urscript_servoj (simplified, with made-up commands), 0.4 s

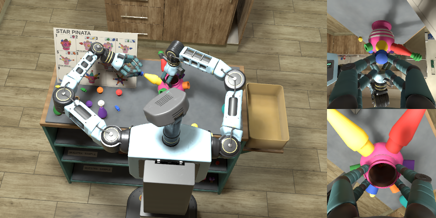R joints 112 11 -103 77 -68 87 -75, 488 2 1031, 0 0 -100, 76 -65 0, 53, tips 19 -33 130, 19 36 131, -19 37 131, -19 -33 130. L joints 98 60 -100 83 -22 73 5, 506 173 1069, -8 -90 -43, 100 -9 0, 22, tips 19 19 131, 19 -19 131, -19 -17 131, -19 16 130. Torso joints 673. Base. Camera -635 45 2566, 53 -1 -85, 5 -100 4
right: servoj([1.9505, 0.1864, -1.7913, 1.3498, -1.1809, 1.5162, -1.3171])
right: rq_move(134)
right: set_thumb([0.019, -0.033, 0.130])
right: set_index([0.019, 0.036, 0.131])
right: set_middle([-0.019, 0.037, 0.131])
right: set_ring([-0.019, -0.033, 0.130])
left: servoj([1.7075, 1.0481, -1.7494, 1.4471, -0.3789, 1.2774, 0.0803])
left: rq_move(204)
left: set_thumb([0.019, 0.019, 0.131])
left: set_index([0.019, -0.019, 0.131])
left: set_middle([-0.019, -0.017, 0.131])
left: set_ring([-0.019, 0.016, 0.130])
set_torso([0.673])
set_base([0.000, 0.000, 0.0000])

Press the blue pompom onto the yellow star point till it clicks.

right: servoj([1.9405, 0.1833, -1.7940, 1.3469, -1.1818, 1.5090, -1.3269])
right: rq_move(167)
right: set_thumb([0.018, -0.023, 0.130])
right: set_index([0.021, 0.015, 0.127])
right: set_middle([-0.017, 0.015, 0.127])
right: set_ring([-0.017, -0.015, 0.127])
left: servoj([1.6971, 1.0339, -1.7497, 1.4640, -0.3785, 1.2483, 0.0839])
left: rq_move(238)
left: set_thumb([0.019, 0.018, 0.131])
left: set_index([0.019, -0.017, 0.130])
set_base([0.000, 0.000, -0.0002])
